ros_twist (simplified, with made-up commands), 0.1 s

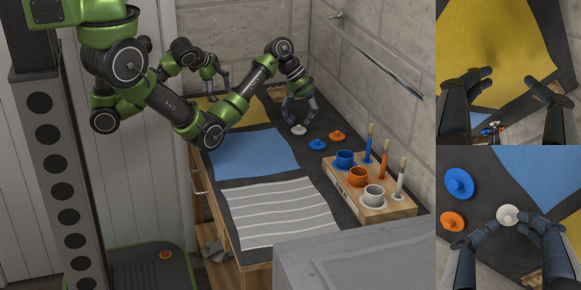R 622 -2 849, 0 -1 -100, -80 60 -1, 29, tips 0 -24 146, 12 22 147, -12 23 147. L 428 252 851, 34 0 -94, 72 64 26, 54, tips 0 36 146, 12 -35 146, -12 -35 146. Base. Camera 90 -1339 1649, 17 83 -53, 97 -22 -5

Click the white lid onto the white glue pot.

right_twist: {linear: {x: -0.002, y: 0.004, z: -0.034}, angular: {x: 0.00, y: 0.00, z: 0.00}}
right_gripper: {position: 0.029}
right_thumb: {thumb_x: 0.000, thumb_y: 0.000, thumb_z: 0.000}
right_index: {index_x: 0.000, index_y: 0.000, index_z: 0.000}
right_middle: {middle_x: 0.000, middle_y: 0.000, middle_z: 0.000}
left_twist: {linear: {x: 0.000, y: 0.000, z: 0.000}, angular: {x: 0.00, y: 0.00, z: 0.00}}
left_gripper: {position: 0.054}
left_thumb: {thumb_x: 0.000, thumb_y: 0.000, thumb_z: 0.000}
left_index: {index_x: 0.000, index_y: 0.000, index_z: 0.000}
left_middle: {middle_x: 0.000, middle_y: 0.000, middle_z: 0.000}
cmd_vel: {linear: {x: 0.000, y: 0.000}, angular: {z: 0.00}}
